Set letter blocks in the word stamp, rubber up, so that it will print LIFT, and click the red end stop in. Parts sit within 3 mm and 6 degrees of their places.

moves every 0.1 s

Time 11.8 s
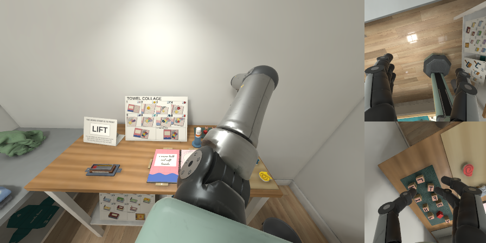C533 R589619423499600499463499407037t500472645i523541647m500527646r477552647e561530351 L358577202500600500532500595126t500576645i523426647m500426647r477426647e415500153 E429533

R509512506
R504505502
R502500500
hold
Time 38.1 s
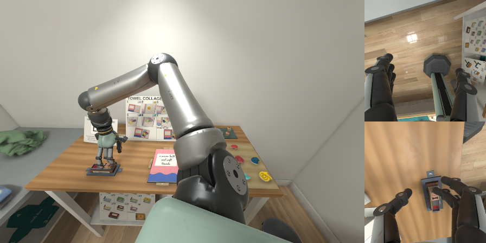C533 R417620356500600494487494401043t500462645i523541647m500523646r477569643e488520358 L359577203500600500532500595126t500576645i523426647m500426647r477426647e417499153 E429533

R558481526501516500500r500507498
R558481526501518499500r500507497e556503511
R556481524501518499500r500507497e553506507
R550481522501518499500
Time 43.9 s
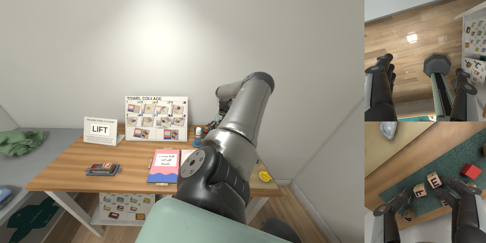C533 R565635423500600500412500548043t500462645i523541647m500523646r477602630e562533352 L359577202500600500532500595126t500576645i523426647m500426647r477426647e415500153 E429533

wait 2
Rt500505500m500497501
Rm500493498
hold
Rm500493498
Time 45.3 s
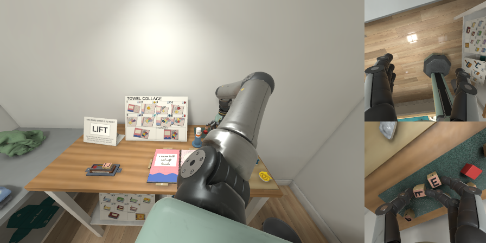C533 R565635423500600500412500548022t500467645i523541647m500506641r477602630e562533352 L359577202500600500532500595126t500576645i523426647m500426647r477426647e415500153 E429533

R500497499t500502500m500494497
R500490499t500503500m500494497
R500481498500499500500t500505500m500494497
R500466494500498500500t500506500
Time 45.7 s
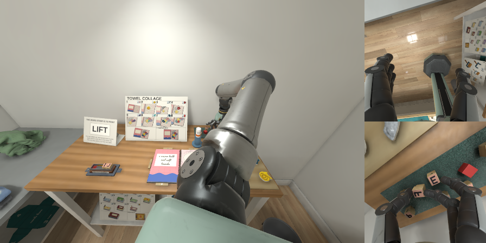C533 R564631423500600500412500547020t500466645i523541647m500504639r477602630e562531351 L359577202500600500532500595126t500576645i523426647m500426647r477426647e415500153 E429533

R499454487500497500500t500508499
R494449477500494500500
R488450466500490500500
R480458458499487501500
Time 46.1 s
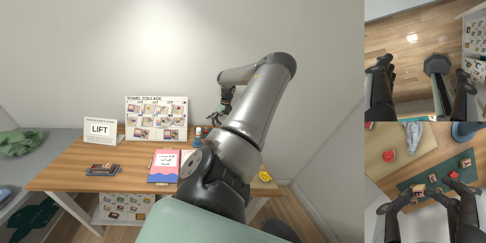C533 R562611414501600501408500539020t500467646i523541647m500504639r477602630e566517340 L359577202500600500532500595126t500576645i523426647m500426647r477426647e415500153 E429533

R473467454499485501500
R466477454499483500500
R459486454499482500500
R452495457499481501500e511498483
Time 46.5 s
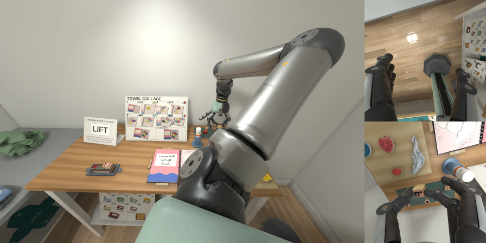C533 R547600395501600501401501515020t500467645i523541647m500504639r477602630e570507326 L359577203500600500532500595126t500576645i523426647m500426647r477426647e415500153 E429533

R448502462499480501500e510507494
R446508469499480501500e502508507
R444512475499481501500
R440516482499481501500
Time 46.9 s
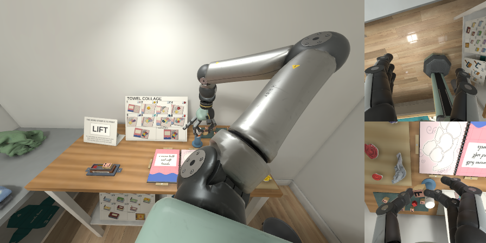C533 R524603381501600501401501485020t500467645i523541647m500504639r477602630e571509327 L359576203500600500532500595126t500576645i523426647m500426647r477426647e415499153 E429533

R441518490499483501500
R441518496500485501500e470509539
R446517501500488501500e465509538
R455514503500492501500e468511533
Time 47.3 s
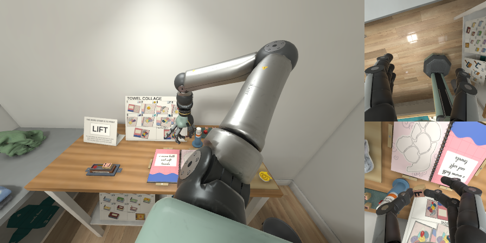C533 R502610379501600500406501465020t500467645i523541647m500504639r477602630e559513343 L359577203500600500532500595126t500576645i523426647m500426647r477426647e416499153 E429533

R462512503500495501500
R474508503
R484504502501499500500
R492501500
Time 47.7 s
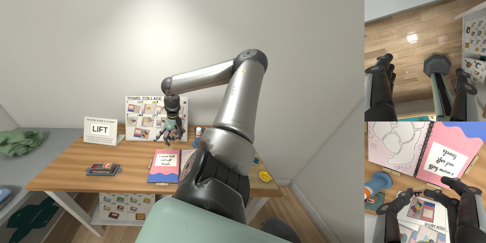C533 R486615381501600500409501459020t500467645i523541647m500504639r477602630e550517352 L359577203500600500532500595126t500576645i523426647m500426647r477426647e416499153 E429533

hold
R501499499500500501500
hold
hold
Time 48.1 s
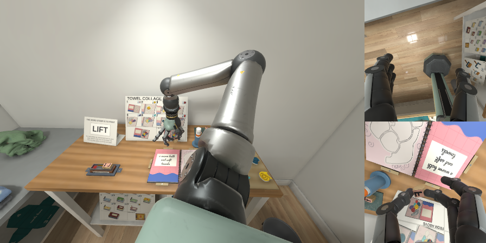C533 R486616381500600500409500459020t500467645i523541647m500504639r477602630e550518353 L359577203500600500532500595126t500576645i523426647m500426647r477426647e416499153 E429533

B501501500
B505509501
B511522502
B517534502
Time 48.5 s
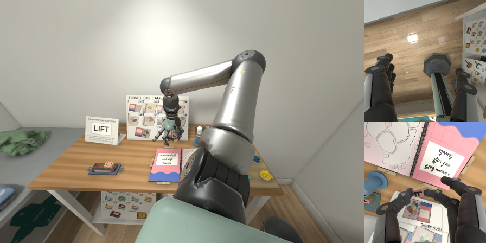C534 R485616380499600500409499459020t500467645i523541647m500504639r477602630e548518351 L358576202500600500532501595126t500576645i523426647m500426647r477426647e414499151 E429533

B520539503
B518535503
B512523502
hold
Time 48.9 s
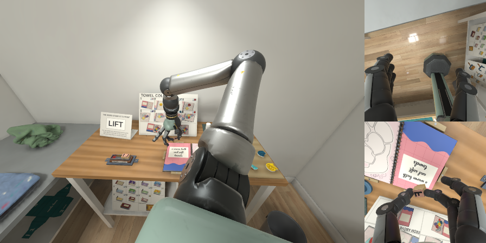C533 R487615381501600501409501459020t500467645i523541647m500504639r477602630e553518355 L359578203501600501532499595126t500576645i523426647m500426647r477426647e418500155 E429533

hold
hold
hold
hold
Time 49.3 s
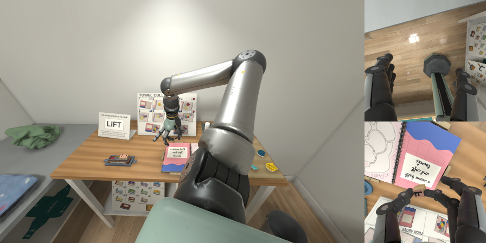C533 R485616380499600500409499459020t500467645i523541647m500504639r477602630e549518351 L359576202500600500532500595126t500576645i523426647m500426647r477426647e415499152 E429533

hold
hold
hold
hold
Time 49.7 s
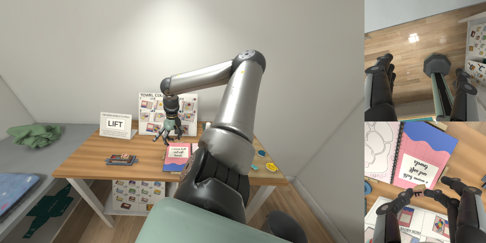C533 R486615381500600500409500459020t500467645i523541647m500504639r477602630e551518353 L359577203500600500532500595126t500576645i523426647m500426647r477426647e416499153 E429533

hold
R491499496
R480498493500498500500
R467498490501494499500
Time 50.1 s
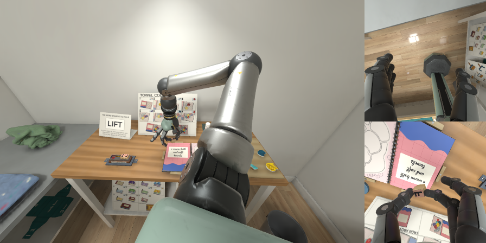C533 R483616380500600500409500459020t500467645i523541647m500504639r477602630e547519355 L359577203500600500532500595126t500576645i523426647m500426647r477426647e415500153 E429533

R456498488501489499500
R452498487501485499500e456504517
R454499488501483499500e451488507
R451499486502480499500e444473496
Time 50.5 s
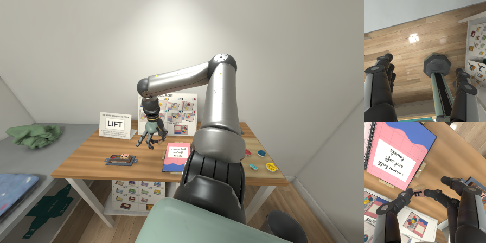C533 R462615375502600502420503440020t500467645i523541647m500504639r477602630e530519360 L359577203500600500532500595126t500576645i523426647m500426647r477426647e416499153 E429533

R445499484502476499500e438475492
R439498482502472499500e435483491
R437498483502471500500
R438499483503473500500e440492485
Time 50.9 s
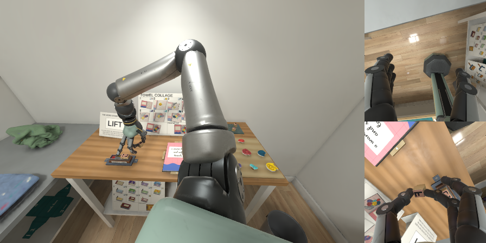C533 R437615368503600506449506414020t500467645i523541647m500504639r477602630e503511356 L359577203500600500532500595126t500576645i523426647m500426647r477426647e416499153 E429533

R442499484503477500500e446504489
R450503486502481501500e456515495
R462509489501487501500e466517497
R476514493500493501500
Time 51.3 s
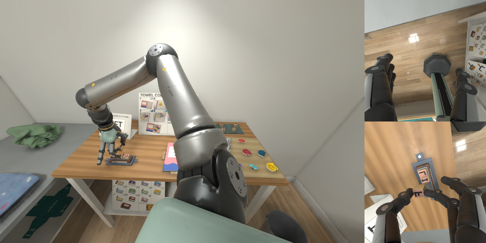C533 R415617362501600509475509404020t500467645i523541647m500504639r477602630e484514353 L359577203500600500532500595126t500576645i523426647m500426647r477426647e417499153 E429533

R488515497500497501500
R497512499
hold
hold
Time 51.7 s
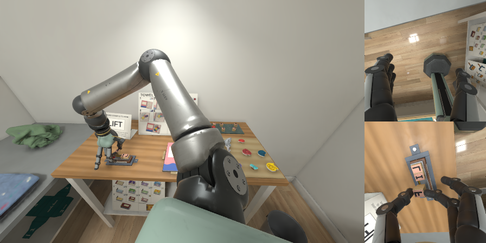C533 R411623361500600509477509403020t500467645i523541647m500504639r477602630e479517353 L359576203500600500532500595126t500576645i523426647m500426647r477426647e417499153 E429533

hold
hold
R501505498505498500500
R501511497509497500500e489505497
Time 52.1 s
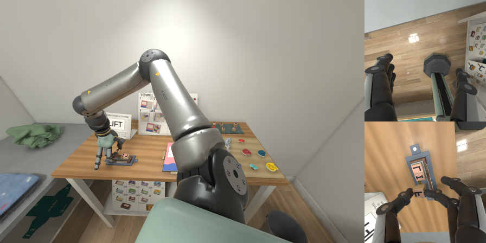C533 R411623361500599512478512403020t500467645i523541647m500504639r477602630e479517352 L359576203500600500532500595126t500576645i523426647m500426647r477426647e416499153 E429533

R502513498507498500500e490510501
R502511499503499500500e494512504
R502508500
R502506499
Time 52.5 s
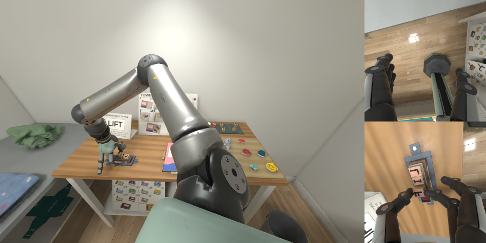C533 R412629361500598518481518404020t500467645i523541647m500504639r477602630e477521354 L359577203500600500532500595126t500576645i523426647m500426647r477426647e417499153 E429533

R502503498
R502502497
R502503498
R502503499
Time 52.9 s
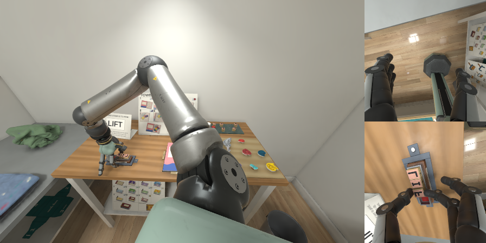C533 R412630361500598518480518404020t500467645i523541647m500504639r477602630e477522354 L359577203500600500532500595126t500576645i523426647m500426647r477426647e416499153 E429533

R502503500
R502502500
R502501499
hold
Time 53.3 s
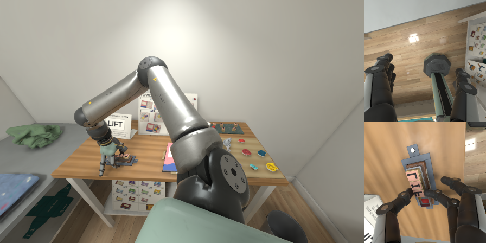C533 R413632361500598518480518404019t500467645i523541647m500504639r477602630e477522354 L359577203500600500532500595126t500576645i523426647m500426647r477426647e417499153 E429533

R501499499
Rt500500499
Rt500494500m500506503
Rt500492500m500504501r500495504
Rt500491500m500503500r500494505
Rt500496500m500503500r500494505
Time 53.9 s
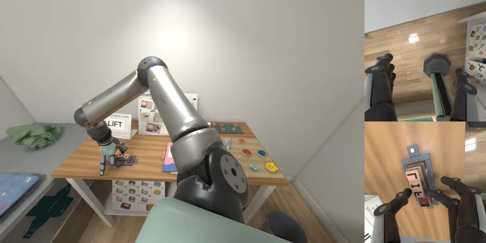C533 R412632361500598518480518404029t500460645i523541647m500507640r477597634e477522354 L359577203500600500532500595126t500576645i523426647m500426647r477426647e416499153 E429533

Rt500501500m500504501r500494505
Rm500506503r500494505
Rt500503500m500506503r500494505
Rm500506502r500493504
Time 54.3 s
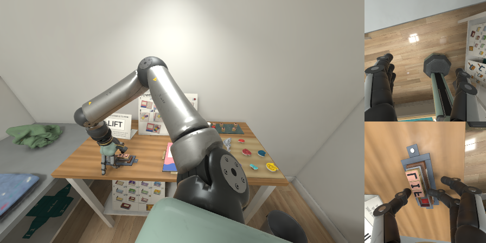C533 R412632361500598518480518404034t500461645i523541647m500512642r477589640e477522354 L359577203500600500532500595126t500576645i523426647m500426647r477426647e416499153 E429533

Rm500506502r500494503
Rm500507502r500493504
Rm500507502r500493504
Rm500507502r500493504
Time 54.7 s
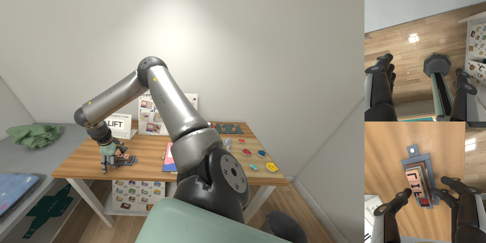C533 R412632361500598518480518404040t500461645i523541647m500519645r477581645e477522354 L359577203500600500532500595126t500576645i523426647m500426647r477426647e416499153 E429533

Rm500506502r500496502
R501498499
R501492500m500503501
R503485501r500499500
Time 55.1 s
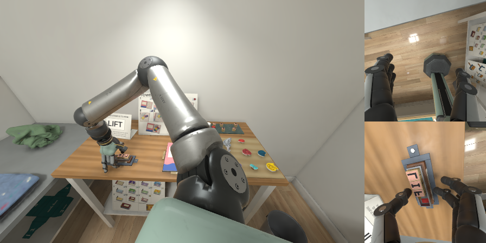C533 R413631361500598518480518404046t500461645i523541647m500525646r477577647e477522354 L359577203500600500532500595126t500576645i523426647m500426647r477426647e417499153 E429533

R513482504500502500500
R526482508499504500500r500499500
R541482515499506500500r500498501
R551482520499509500500r500497501
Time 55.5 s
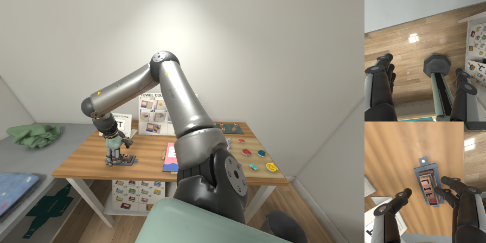C533 R423623365501598518475517405047t500461645i523541647m500526647r477575647e489518358 L359577203500600500532500595126t500576645i523426647m500426647r477426647e417499153 E429533

R556482522499512500500r500497501
R558482522499514499500e550493505
R558481522499515499500r500498501e546482494
R558479521499517500500r500498501e546479489
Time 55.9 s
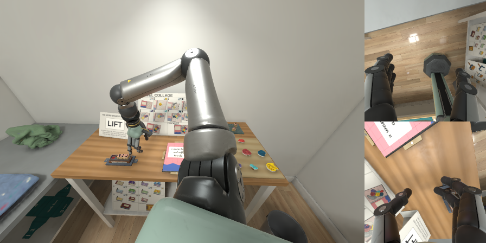C533 R447616374503599515457515411047t500461645i523541647m500526647r477572648e513516360 L359577203500600500532500595126t500576645i523426647m500426647r477426647e416499152 E429533

R558479520499518500500e544481486
R559479521499519500500r500499500e542481482
R559478522499519500500e541487482
R559478522498520500500e536485479
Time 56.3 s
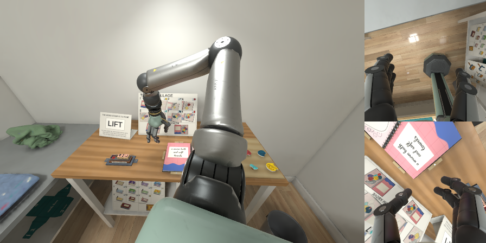C533 R472607384506599511434512426046t500462645i523541647m500526647r477570649e534509354 L359577203500600500532500595126t500576645i523426647m500426647r477426647e416500153 E429533

R558478521498520500500r500499500e528482476
R558478521499520500500e525486477
R557479520499521500500r500498500
R558480521499521501500r500498500
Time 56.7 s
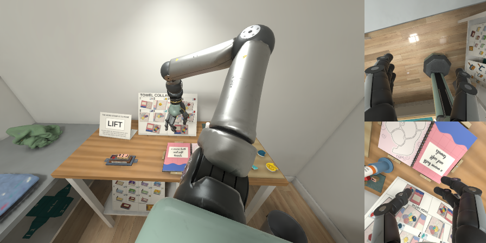C533 R497598394507600506414509449046t500462645i523541647m500526647r477569649e547504344 L359577203500600500532500595126t500576645i523426647m500426647r477426647e416499153 E429533

R558483521500521501500r500498500
R560485522500522501500r500497501
R559488521499521501500r500497501
R560491522499521501500r500497501
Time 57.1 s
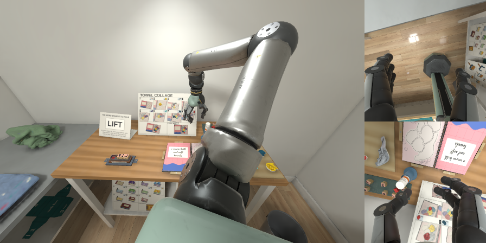C533 R522592404506600503403506479046t500462645i523541647m500526647r477566649e555503338 L359577203500600500532500595126t500576645i523426647m500426647r477426647e416499153 E429533

R560496522500521501500r500498500
R561500522500521501500
R560506522500520501500r500499500
R560511523500519501500r500498500
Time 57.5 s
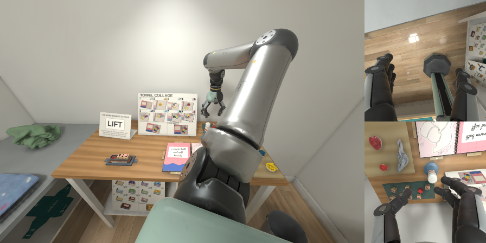C533 R548593414503600500401503510046t500462645i523541647m500526647r477564650e557507340 L359577203500600500532500595126t500576645i523426647m500426647r477426647e415500153 E429533

R557515522501518501500
R556520522501517500500r500498500
R554524521501516500500r500498500
R552528521501515501500r500498500
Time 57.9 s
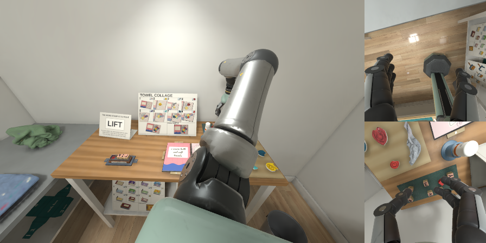C533 R569600423502600499405502533046t500462645i523541647m500526647r477561650e556519350 L359577203500600500532500595126t500576645i523426647m500426647r477426647e415500153 E429533

R548531520501512501500r500498500
R545534518501511500500r500498500e486555529
R536532515501508500500r500498500e491554521
R527527511501505500500r500498500
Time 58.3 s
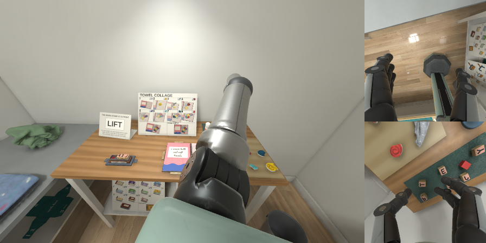C533 R589614431500600499413500550046t500462645i523541647m500526647r477559650e551541361 L359577202500600500532500595126t500576645i523426647m500426647r477426647e415499153 E429533

R516521507r500498500
R507515503r500498500
R503508500r500498500
R501503499r500498500
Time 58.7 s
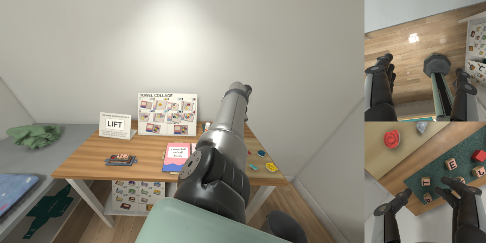C533 R595623434499600500415500552046t500462645i523541647m500526647r477556650e551550363 L358577202500600500532500595126t500576645i523426647m500426647r477426647e415500153 E429533

Rr500498500
Rr500498500
Rr500498500
Rr500498500
Rr500498500
Rr500498500
hold
Rr500498500
hold
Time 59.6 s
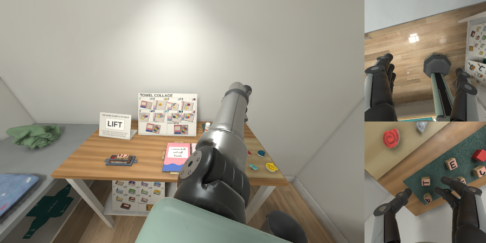C533 R595623434500600500415500552046t500462645i523541647m500526647r477551650e552550363 L359577202500600500532500595126t500576645i523426647m500426647r477426647e415500153 E429533

hold
Rr500498500
hold
hold
Rr500499499
hold
Rr500499499
Rr500498500
Rr500497500
hold
hold
Rr500498499
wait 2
R500503499500501500500r500498499
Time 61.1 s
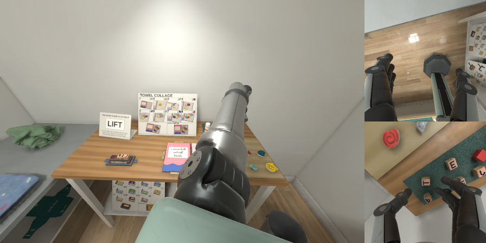C533 R596623434500600500415500552047t500462645i523541647m500526647r477545648e552550363 L359577202500600500532500595126t500576645i523426647m500426647r477426647e415500153 E429533

R500511500500503500500r500498499
R500516500r500498499
R501517499r500498499
R501515499
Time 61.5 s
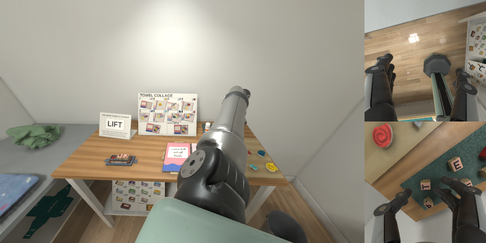C533 R596631435500600500416500554047t500462645i523541647m500526647r477542647e552553362 L359577202500600500532500595126t500576645i523426647m500426647r477426647e415500153 E429533

R500512499r500499500
R500509499
R500507498
R500505498
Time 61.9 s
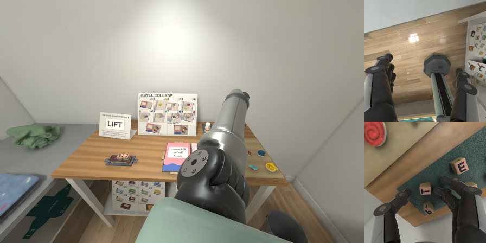C533 R595635435500600500416500554047t500462645i523541647m500526647r477541647e553554362 L359577202500600500532500595126t500576645i523426647m500426647r477426647e415500153 E429533

R501503499
R501502499
R500500498
hold
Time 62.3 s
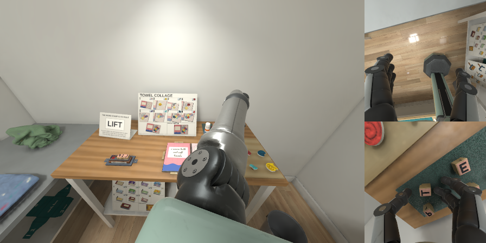C533 R595636435500600500416500554047t500462645i523541647m500526647r477541647e553555362 L359577202500600500532500595126t500576645i523426647m500426647r477426647e415500153 E429533

hold
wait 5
Rt500509500m500497501
Rm500494499
hold
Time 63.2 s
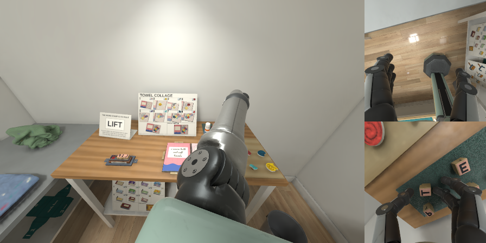C533 R595636435500600500416500554037t500468646i523541647m500523647r477541647e553554362 L359577202500600500532500595126t500576645i523426647m500426647r477426647e415500153 E429533

Rt500508500m500494499
Rt500508500m500495499
Rt500508499m500495499
Rt500506499m500495499
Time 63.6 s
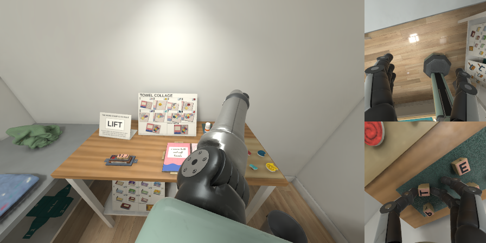C533 R595636435500600500416500554025t500475645i523541647m500517646r477541647e553554362 L359577202500600500532500595126t500576645i523426647m500426647r477426647e415500153 E429533

Rm500495499
Rt500503500m500495499
Rt500505500
Rt500507500
Rt500508499
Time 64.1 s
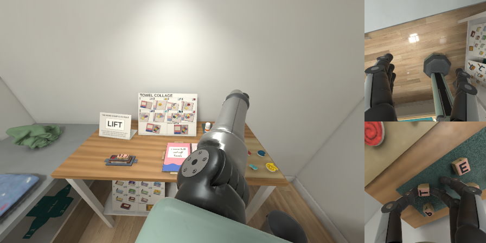C533 R595636435500600500416500554020t500478646i523541647m500516646r477541647e553554362 L359577202500600500532500595126t500576645i523426647m500426647r477426647e415500153 E429533

R500497498t500508498m500495499
R500491498t500508497
R500483497t500506497
R499479494
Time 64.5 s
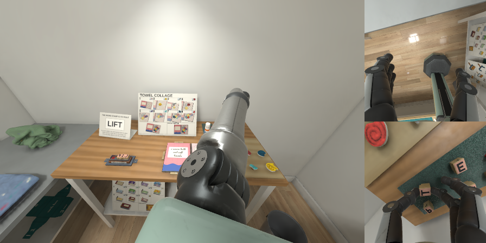C533 R595632434500600500416500554020t500480645i523541647m500518647r477541647e553553362 L359577202500600500532500595126t500576645i523426647m500426647r477426647e415500153 E429533

R496479489500499500500e499484498
R489483479500496500500e511472490
R482486469500493500500e529461475
R478487463499491501500e539460463
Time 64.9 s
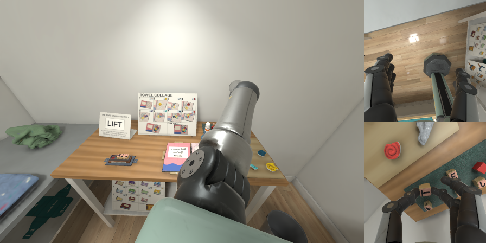C533 R592626429500600500414500551020t500480645i523541647m500518647r477541647e560540356 L359577202500600500532500595126t500576645i523426647m500426647r477426647e416500152 E429533

R475489461499488501500e539467459
R473492462499487500500
R467494460499485500500
R460495456499481501500
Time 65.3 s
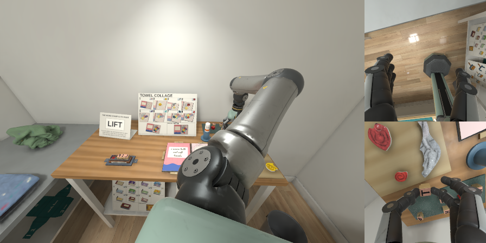C533 R578621410501600500405501531020t500480644i523541647m500518647r477541647e575527338 L358577203500600500532500595126t500576645i523426647m500426647r477426647e415500153 E429533

R455495456500479501500
R451496458500478501500
R448497462499477501500
R446498466499476501500
